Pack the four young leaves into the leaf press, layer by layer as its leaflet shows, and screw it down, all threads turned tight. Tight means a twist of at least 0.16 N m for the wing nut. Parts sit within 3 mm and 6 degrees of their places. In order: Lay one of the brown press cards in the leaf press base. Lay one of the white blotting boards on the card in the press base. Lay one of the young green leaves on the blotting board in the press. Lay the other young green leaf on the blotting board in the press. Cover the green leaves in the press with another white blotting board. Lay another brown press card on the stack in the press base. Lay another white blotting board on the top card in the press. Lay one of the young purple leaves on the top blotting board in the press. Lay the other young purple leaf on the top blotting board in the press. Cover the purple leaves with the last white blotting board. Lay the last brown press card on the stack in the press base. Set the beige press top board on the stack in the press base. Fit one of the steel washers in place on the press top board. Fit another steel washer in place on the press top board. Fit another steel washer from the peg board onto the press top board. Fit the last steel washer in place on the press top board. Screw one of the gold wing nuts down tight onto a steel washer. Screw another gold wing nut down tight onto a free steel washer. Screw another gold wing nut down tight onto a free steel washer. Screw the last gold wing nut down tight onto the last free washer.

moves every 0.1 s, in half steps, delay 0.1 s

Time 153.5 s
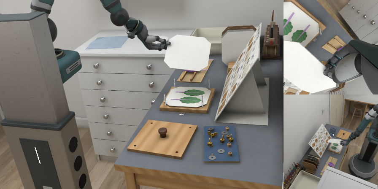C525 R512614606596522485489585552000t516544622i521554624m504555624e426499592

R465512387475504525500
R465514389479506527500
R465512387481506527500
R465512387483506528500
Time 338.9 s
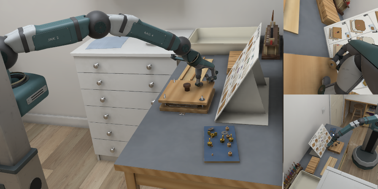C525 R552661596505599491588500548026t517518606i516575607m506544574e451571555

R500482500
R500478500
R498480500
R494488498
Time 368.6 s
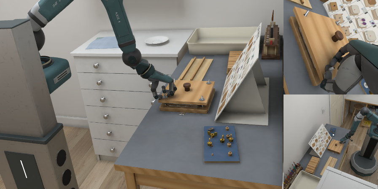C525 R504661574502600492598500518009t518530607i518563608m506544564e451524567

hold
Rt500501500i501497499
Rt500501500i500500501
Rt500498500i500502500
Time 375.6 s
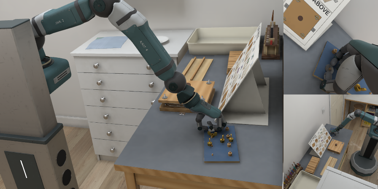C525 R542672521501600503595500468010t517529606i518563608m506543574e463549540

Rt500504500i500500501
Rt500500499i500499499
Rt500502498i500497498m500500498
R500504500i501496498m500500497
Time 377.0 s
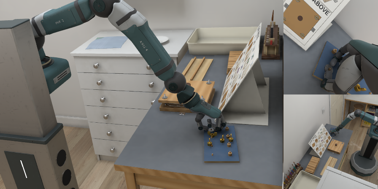C525 R542672521501600503595500468008t518530607i518562608m506544565e463549540

R498468504500500500500
R495448518500498500500
R489438538500494500500
R482440567500490500500
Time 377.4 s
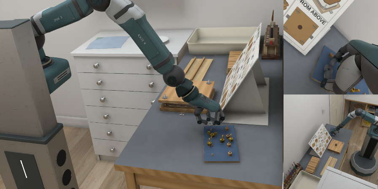C525 R541667522501600503595500469008t518530607i518562608m506544565e461544541

R477448589500486500500
R473456601500482500500
R473462607500482502500
R471472611500480502500
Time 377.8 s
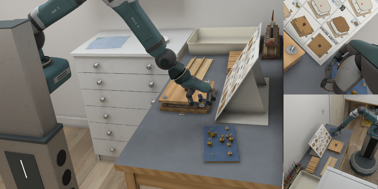C525 R536655541501600503598499480007t518530607i518562608m506544565e456532549

R472480613500480502500
R472488615500480500500
R472494615502480500500
R472498615500478500500
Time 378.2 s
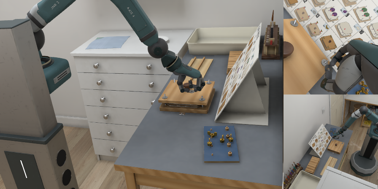C525 R530651563501600503600499494007t518530607i518562608m506544565e453525559

R470500615500478502500
R470500617500478502500
R472500617500478500500
R470500617500476500500
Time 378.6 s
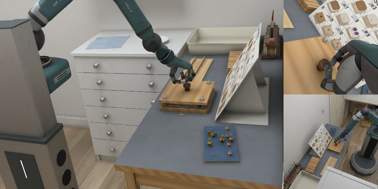C525 R524651586500600503599500510007t518530607i518562608m506544565e451523570

R469504611500478500500
R477518583502484500500
R486532550502492500500
R495526522
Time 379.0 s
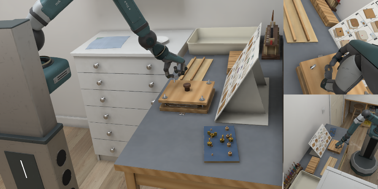C525 R519653605499600503597500524007t518530607i518562608m506544565e449524580

R498510510500498500500
hold
hold
R498500504
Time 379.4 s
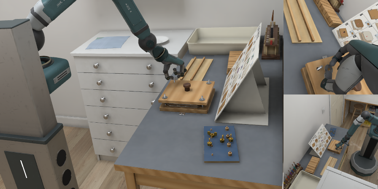C525 R519655607499600503597500525007t518530607i518562608m506544565e451526582

R496502510500498500500
R496502512
R496502514500498500500
R496502514500498500500
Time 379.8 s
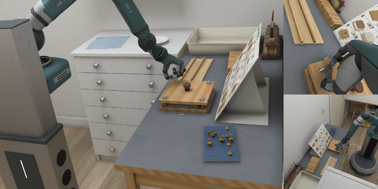C525 R518656609499600503597500526007t518530607i518562608m506544565e450527583

R496502512500498500500
R496502508500498500500
R498504504
R500506500
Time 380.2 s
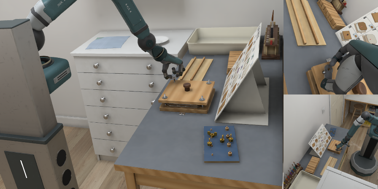C525 R517656611499600503596500528007t518530607i518562608m506544565e450527584

R500508500
hold
hold
hold
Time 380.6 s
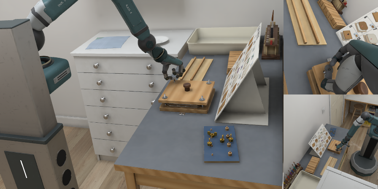C525 R518657611499600503596500528007t517531607i518562608m506544565e451528584

R500504500
R500508500
R500512500
R500512500
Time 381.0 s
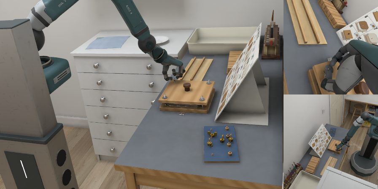C525 R518658611499600503596500528007t517531607i518562608m506544565e451528584

R498512500
R498512500
R500510500
R500506500
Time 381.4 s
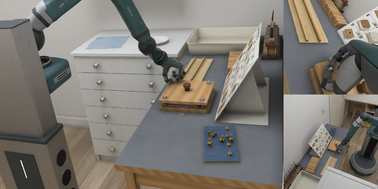C525 R517661611499600503596500527007t517531606i518563608m506544565e452530585

hold
hold
Rt500501500i500498499
Rt500499500i500500501
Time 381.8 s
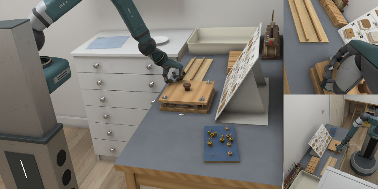C525 R517661611499600503596500528007t517531606i518562608m506544565e453531585

R500498500t500498500i500502500
Rt500495500i500505500
Ri499506499m500500501
Rm500500505
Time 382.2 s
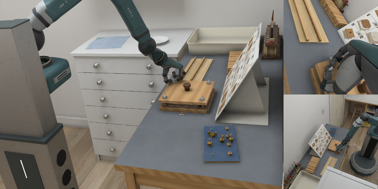C525 R517661611499600503596500528011t517528606i518564609m506544565e453530585

Rm500500506
Rm500500506
R500488500m500500504
R500466500m500500503
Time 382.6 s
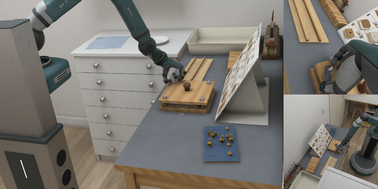C525 R517661611499600503596500528015t517526607i517569608m506543571e453530585

R500448500
R498442500
R500454500
hold
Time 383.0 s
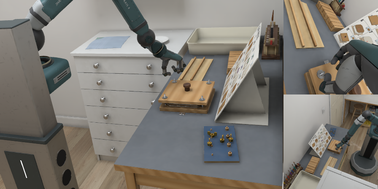C525 R517651611499600503596500528016t517525607i517569608m506543574e448524583

R500496500
Ri500499500
hold
Rt500500501i500501502
Rt500494508i498509510
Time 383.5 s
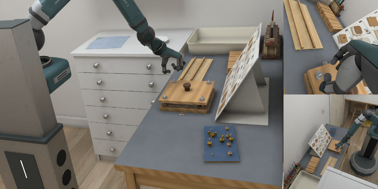C525 R517649611499600503596500528015t517525607i517568608m506543574e447522583

Rt500481516i497522516
Rt500470515i499530513
Rt501471508i501523506
Rt499480501
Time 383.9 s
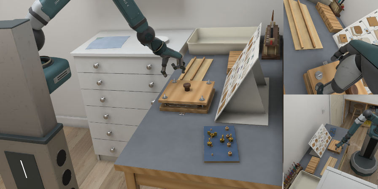C525 R517649611499600503596500528053t517502624i515596625m506543574e447522583

Rt497491499i500506499
Rt498497499
Rt499499500
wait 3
R505488472498504500500t500513501i500491501
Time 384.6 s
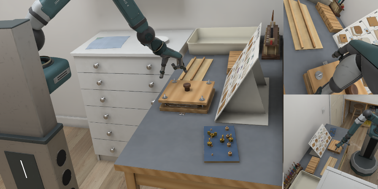C525 R517649611499600503596500528071t515488623i515604624m506543574e447522583

R512478442498508498500t500517501i500487501
R517482415496512498500t500515501i500489500
R519494401496514498500t500512500i500495499
R521500393494514500500t500514500i500493499
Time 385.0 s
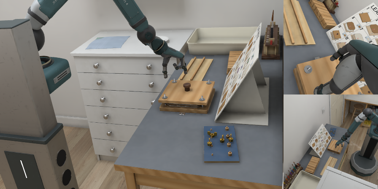C525 R519646601500600502597499523049t516503624i515590626m506543574e446520578

R523500391494514498500t500513500i500489500
R523498389494516498500t500504500i500489500
R521500389494516500500t500502500i500494500
R521502389494514500500t500502500i500495500
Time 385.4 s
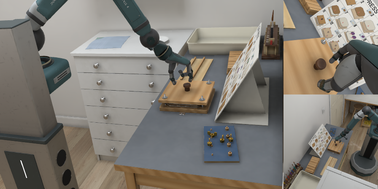C525 R524646579501600498599499512031t515516624i515580626m506543574e448520568

R523502389494514498500i500496500
R523506389494514498500t500499500i500498500
R521512391494514500500t500504499i500494499m500500499
R521516391494514500500t499500500i500499500m500500501
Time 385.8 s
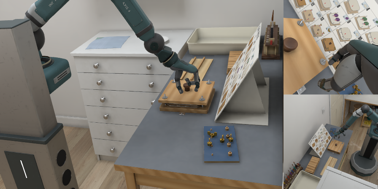C525 R528647557501600495600499502027t515517624i515575626m506543574e450521559

R521520391494512500500t500504500i500496500m500500499
R519524391494512500500t500500501i500502500m500500501
R519528393494512500500
R519528393494512500500t500499500
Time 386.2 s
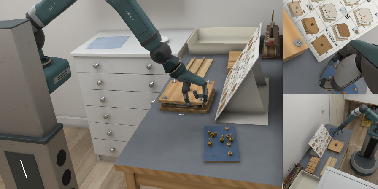C525 R533651535499600491600500493023t515520624i515573625m506543573e453527549

R519528397494510500500
R517530409494508500500
R514532426496506500500
R507522456
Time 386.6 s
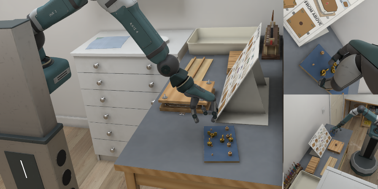C525 R537657515498599488599500486025t515519625i515575625m506543574e456536539

R501508482
hold
hold
R512514508
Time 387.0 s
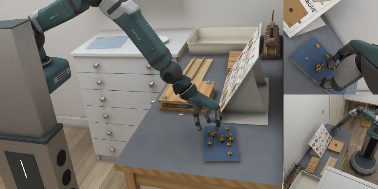C525 R537660509497599487599500484025t515519624i515575625m506543574e457539536

R524528515500498500500
R518536513500496500500
R508534506
R500522502
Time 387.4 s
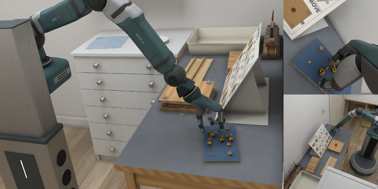C525 R541665511498599487599500485025t515519624i515575625m506543574e460544537

hold
hold
Rt500506500i500496500
hold
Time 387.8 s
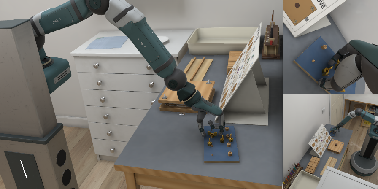C525 R541667512498599487599500486025t515519624i515575625m506543574e460546537

Ri500496500
Rt500505500i500496500
Rt500504500i500496500
Rt500504500i500496500
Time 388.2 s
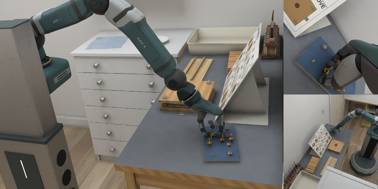C525 R541667512498599487599500486017t515525625i515570625m506543574e460546537

Rt500505500i500496500
Ri500496500
Rt500504500i500496500
Rt500505500i500496500
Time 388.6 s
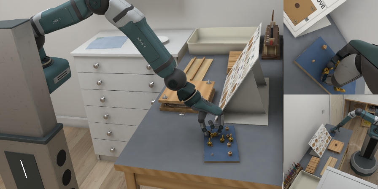C525 R541667512498599487599500486009t515530625i516566625m506543574e460546537

Ri500495500
Rt500505500i500495500
Rt500501500i500499500
Rt500505498i500496498m500500499
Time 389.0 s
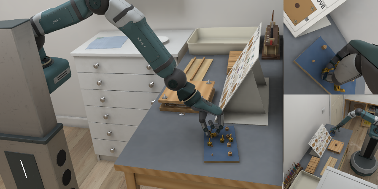C525 R541667512498599487599500486003t515534625i516562626m506543574e460546537

Rt500509497i501492497m500500497
Rt501511496i502490496
Rt501510497i502491497m500500497
Ri501491497m500500497
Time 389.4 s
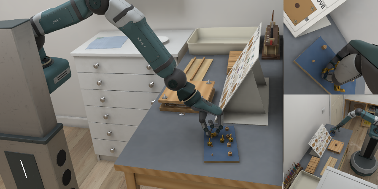C525 R541667512498599487599500486002t515535624i516561625m506543573e460546537

Rm500500497
Rm500500497
hold
R500498500m500500497
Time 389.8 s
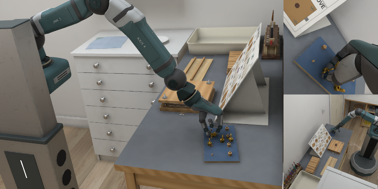C525 R541667512498599487599500486002t515536624i516560625m506544569e460546537

R500486500
R500472502m500500497
R498456510
R497446524500496500500m500501497
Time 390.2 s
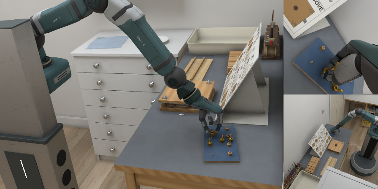C525 R541665512498599487599500486001t515536624i516560625m506544566e460544537

R492452554500492500500
R489462580500488500500
R487470594500484500500
R489472596500484502500
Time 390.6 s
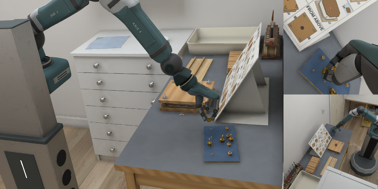C525 R540656519499599487599500490002t515536624i516560625m507545563e457535543

R489472596500484502500
R493474598500482502500
R503478600500482500500
R515486596502484500500
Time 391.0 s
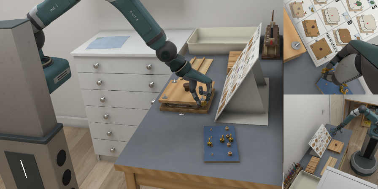C525 R537649541500599486600500503002t515536624i516560625m507545563e454528552

R518504571502488500500
R517522545500492502500
R511520524
hold
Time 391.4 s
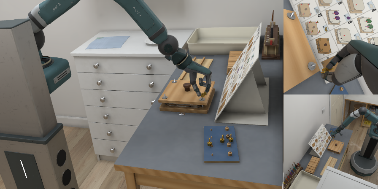C525 R540650556501599487599500513002t515536624i516560625m507545563e455529558

R500498504500500498500
hold
R500500500
hold
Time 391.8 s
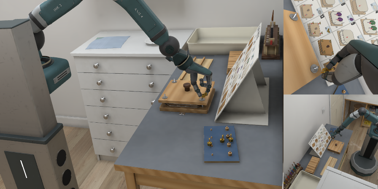C525 R541651557502599487599500513002t515536624i516560625m507545563e456530559

R500500504
R498500510500498500500
R498500512
R496500512
R496500512500498500500
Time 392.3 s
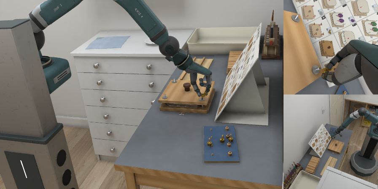C525 R541651558502599487599500514002t515536624i516560625m507545563e456530560

R496500512
R498500512500498502500
R498500510
R498502506
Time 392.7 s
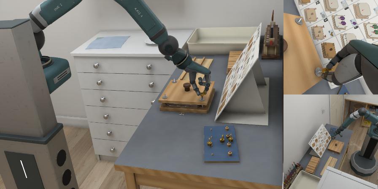C525 R540651561501599487599501515002t515536624i516560625m507545563e456530561

R498504502
R500508502
R500512500
R500512500
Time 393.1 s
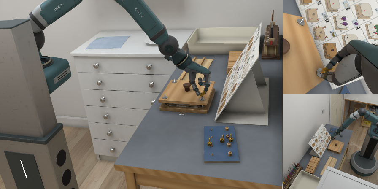C525 R540652562501599487599501516002t515536624i516560625m507545563e456530561

R500512500
R500512500
Rt501508497i501493498
Rt501507498i501494499
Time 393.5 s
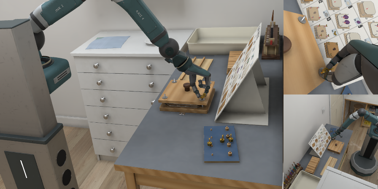C525 R540654561501599487599501516002t515536624i516560625m507545563e457532561

Rt501507498i501492498
R498500502
Rt501505498i501493498
R498500500504506500500t500502499i500498499
R498500500508510500500t500499500i500501500
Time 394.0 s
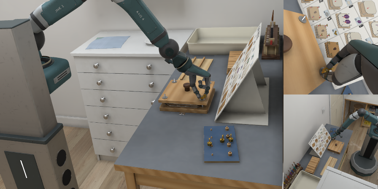C525 R540655561501599487599501516002t515537624i515562625m507545563e457532561

R498500500510512500500t501497500i500503500
R498500500510512500500t501494500i500505500
R496500500510512500500t501481500i500515499m500499505
R496498500510512500500t501480500i500513500m500499504
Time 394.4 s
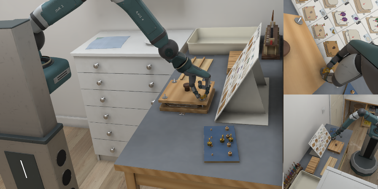C525 R540655562500600493600500508006t514534624i515565625m507545563e457532561

R496498502510512500500t501487500i500507500m500500506
R496500498508512500500t500497500i500500501m500500506
R485502480506512500500i500498500m500500506
R471500465502510500500m500500504
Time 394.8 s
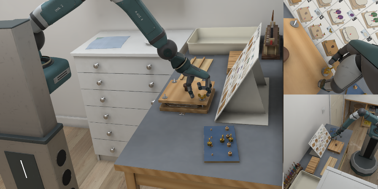C525 R539654562500600499600500499029t515516624i515577626m507544570e457531560

R451500476
R440500498m500500501
R453500525500496502500i500496500
R479500545500490502500i500494500
